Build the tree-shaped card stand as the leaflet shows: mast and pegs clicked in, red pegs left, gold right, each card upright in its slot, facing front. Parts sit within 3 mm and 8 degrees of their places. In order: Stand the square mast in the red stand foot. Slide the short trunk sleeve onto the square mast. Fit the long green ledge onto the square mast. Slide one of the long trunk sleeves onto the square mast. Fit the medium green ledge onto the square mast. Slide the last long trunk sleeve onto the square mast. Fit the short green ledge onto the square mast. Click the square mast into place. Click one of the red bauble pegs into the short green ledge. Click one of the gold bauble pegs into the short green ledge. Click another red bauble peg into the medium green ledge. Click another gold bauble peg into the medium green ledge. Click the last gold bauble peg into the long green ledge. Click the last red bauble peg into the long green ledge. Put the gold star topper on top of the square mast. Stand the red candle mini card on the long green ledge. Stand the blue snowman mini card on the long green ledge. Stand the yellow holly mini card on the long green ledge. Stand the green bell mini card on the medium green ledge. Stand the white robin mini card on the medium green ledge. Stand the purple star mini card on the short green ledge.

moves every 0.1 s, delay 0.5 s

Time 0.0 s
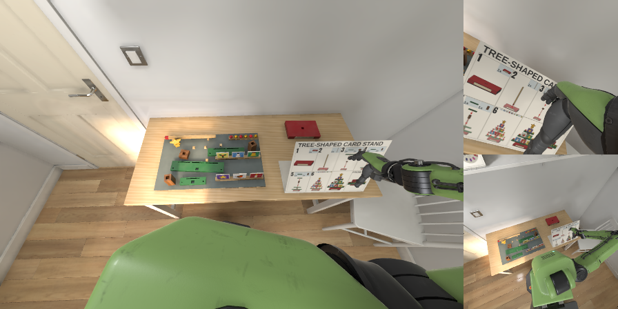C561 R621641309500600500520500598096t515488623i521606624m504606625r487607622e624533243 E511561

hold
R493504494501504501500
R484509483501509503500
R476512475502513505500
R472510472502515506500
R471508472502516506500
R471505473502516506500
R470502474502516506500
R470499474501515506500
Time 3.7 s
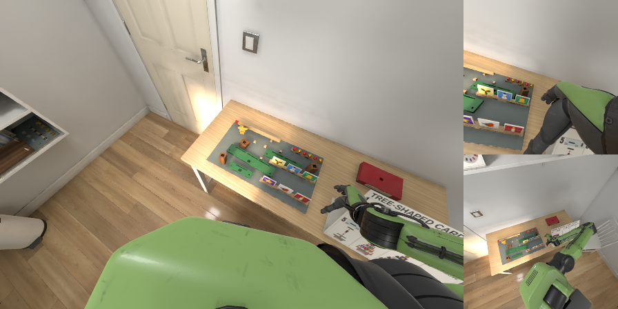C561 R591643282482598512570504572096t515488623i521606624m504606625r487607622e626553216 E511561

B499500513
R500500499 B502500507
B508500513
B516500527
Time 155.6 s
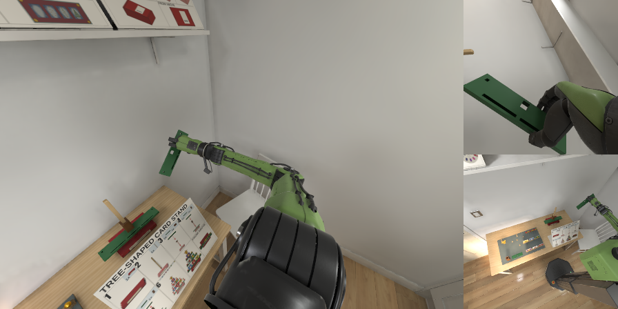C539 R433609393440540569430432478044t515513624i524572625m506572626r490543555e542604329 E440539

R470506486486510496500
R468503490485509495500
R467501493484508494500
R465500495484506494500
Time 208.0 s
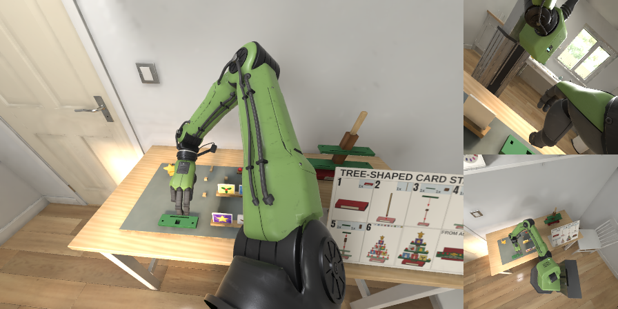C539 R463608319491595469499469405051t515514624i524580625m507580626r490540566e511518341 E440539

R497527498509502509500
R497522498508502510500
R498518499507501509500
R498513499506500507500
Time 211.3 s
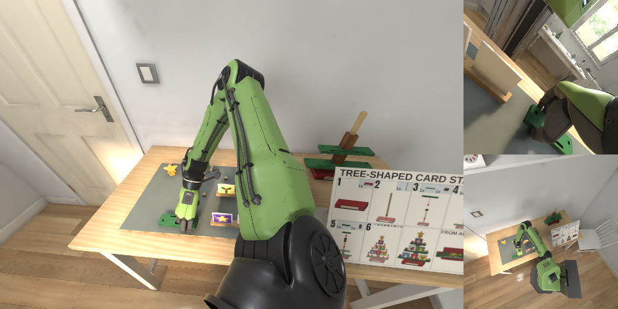C539 R461635319480598499492498400035t516522624i523572625m506571625r490540562e504526344 E440539

R499482503493499498500t500516497i500493499m500490497
R499476502492499498500r500501498
R497467503492499498500
R496461504492499500500r500502499
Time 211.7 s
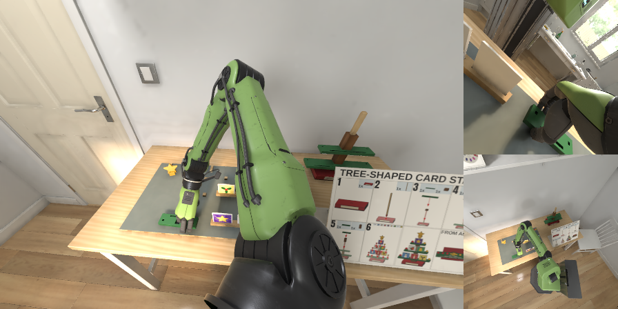C539 R460635319480598498492497400035t516522624i523572625m506571625r490541558e504525344 E440539

R492468505495503506500t500518496m500489497
R489482503499508512500t501521494i499492498m500488496
R487491502502510514500t501518496i499493499m500489497
R485495502503511515500t500517496i499494499m499490497
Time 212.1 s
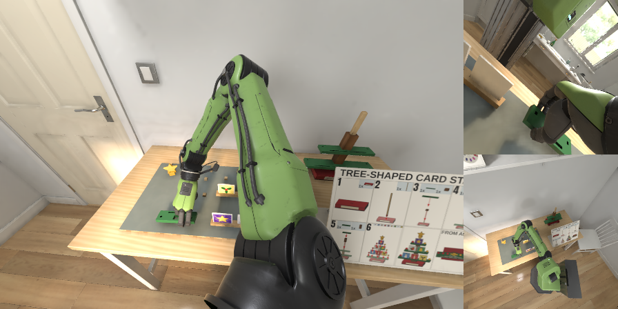C539 R460624320483598487494486401035t515521625i524571625m506571625r490542556e507522343 E440539

R484496501503511515500
R484495501503511514500
R484493502503512514500
R484492502502512514500
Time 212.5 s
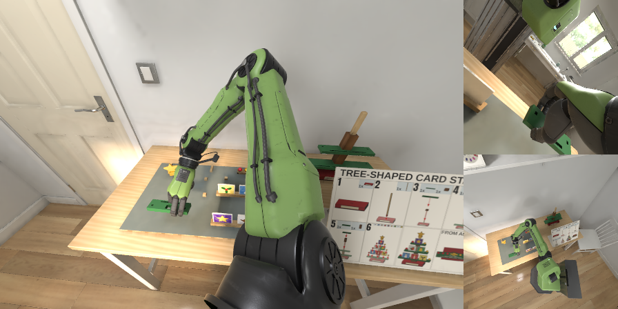C539 R454615322468594487487482402035t515521624i524571625m507571625r490544555e518522343 E440539

R485491502502512514500
R485489502502512514500
R485487501502512513500
R485486501502512513500
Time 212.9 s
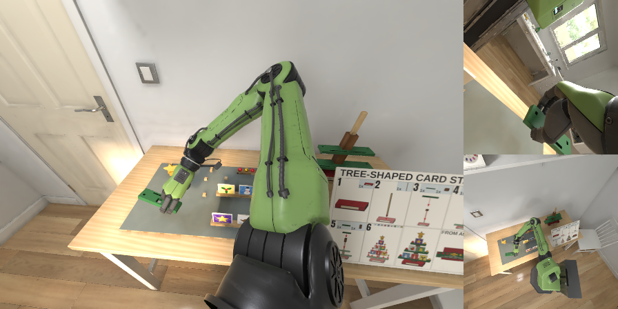C539 R447612323448585498475482405035t515521624i524571625m506571625r490544555e531529344 E440539

R486484502502513513500
R487482502501513513500t501518496i499493499m500489496
R488481501500513513500t501516496
R489480501500513513500
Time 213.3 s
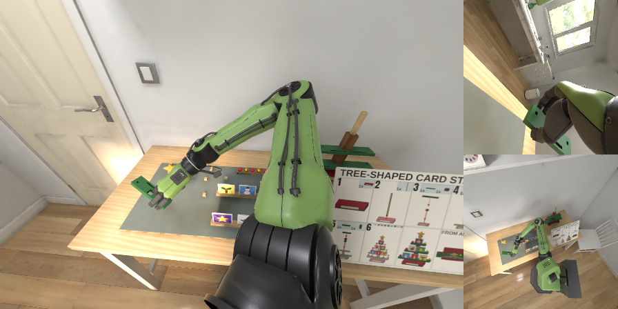C539 R440607324433573511462478410035t515521624i524571625m506571625r490544555e542539344 E440539

R491478501500513513500
R492477501499513513500i500494499
R493475501498513512500
R494476500497512511500t500518496
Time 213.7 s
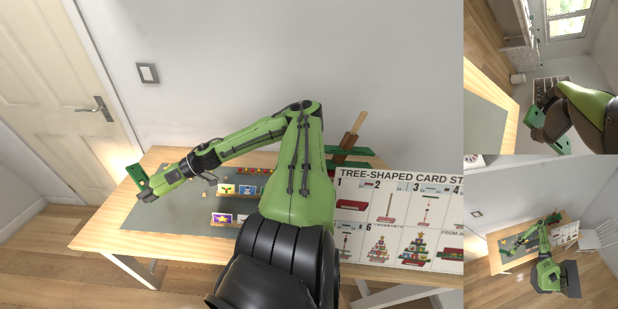C539 R434599326424559526450471419035t515521624i523571625m506571625r490544555e549551343 E440539

R497484500498507508500t500517497
R499494500t500518496
R500499500501500501500t500517497
Rt500517496
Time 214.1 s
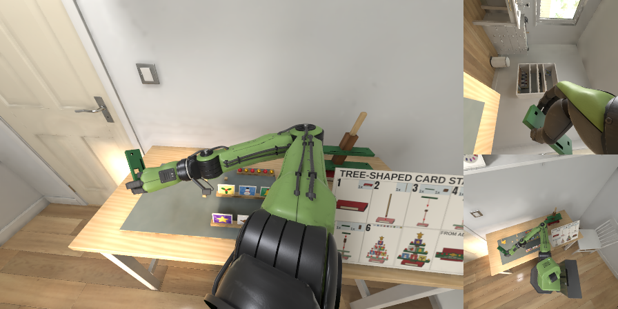C539 R430589327421545541441460430035t515521624i524571625m506570625r490544555e553567340 E440539

hold
R500496499e500495500
R500489499e500488500
R500482499e500481501
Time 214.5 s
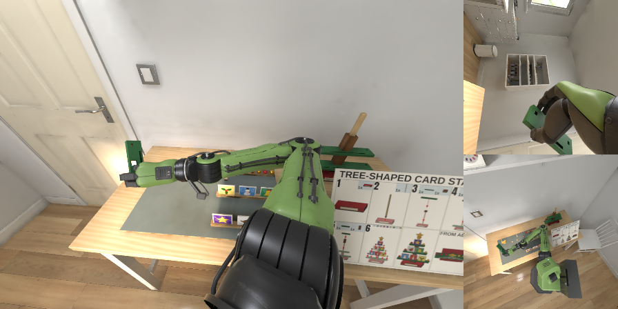C539 R429585327421541545439455435035t515521624i524571626m506570625r490544555e553574339 E440539

R500476500e499475502
R500473500e499472502
R501475500e499474501
R501477499e500477500
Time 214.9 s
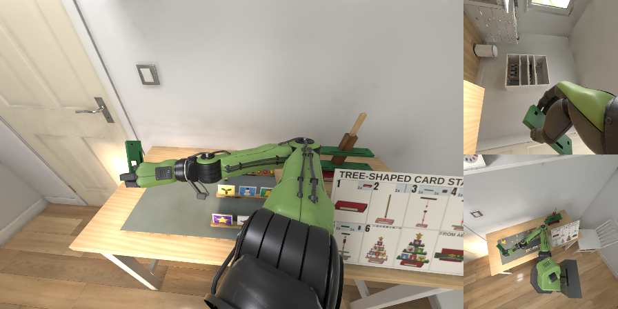C539 R429585327421540545440455434035t515521624i524571626m506571625r490544555e553574339 E440539

R501478500e500478500
R501478500e500479500
R501477500e500477500
R501477500e500477500
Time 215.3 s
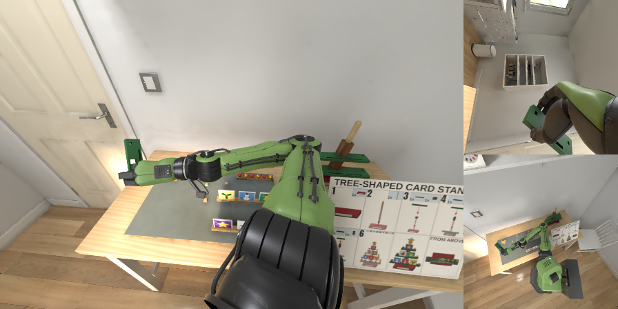C539 R429584327421541545439455434035t515521624i524571626m506571625r490544555e553572340 E440539

R500480500e500481499
R501487500e501489498
hold
R500499500
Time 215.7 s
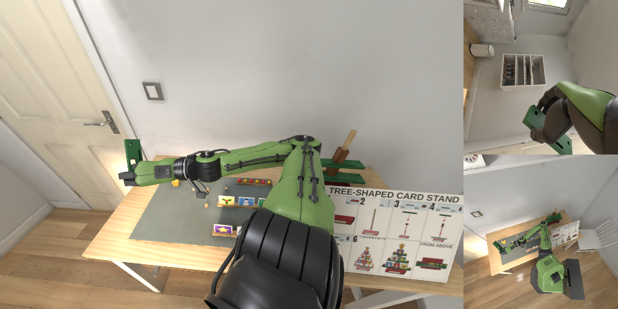C539 R429584327421541545439455435035t515521624i524571626m506571625r490544555e553572340 E440539

hold
hold
hold
hold
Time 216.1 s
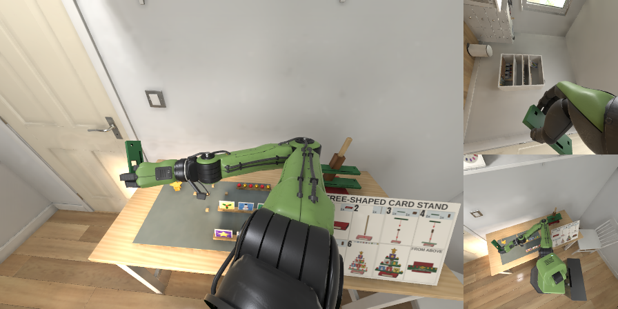C539 R429586327421541545439455434035t515521624i524571626m506571625r490544555e553575339 E440539

R500495499e500494501
R500488500e500488501
R500485500e500485500
R500489499
hold
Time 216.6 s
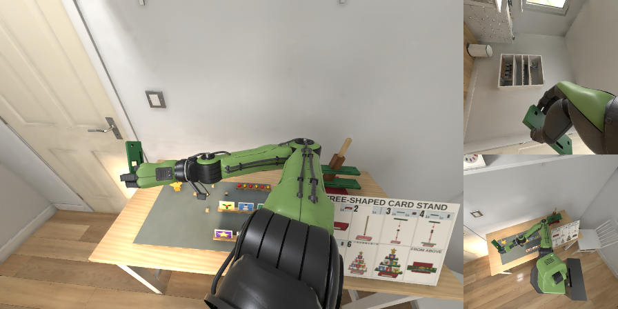C539 R429586327421540545440455434035t515521624i524571626m506571625r490544555e553575339 E440539

hold
hold
hold
hold
